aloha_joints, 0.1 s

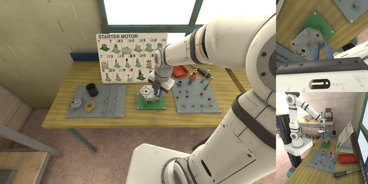R joints -25 3 129 0 48 53, 387 154 105, 0 0 -100, -46 -89 0, 16. Torso joints 407. Camera -3 167 605, 60 14 -79, 23 -97 0
[-0.440, 0.057, 2.247, 0.000, 0.835, 0.922, 0.14, 0.407]

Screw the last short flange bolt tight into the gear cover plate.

[-0.440, 0.057, 2.246, 0.000, 0.835, 0.923, 0.00, 0.407]
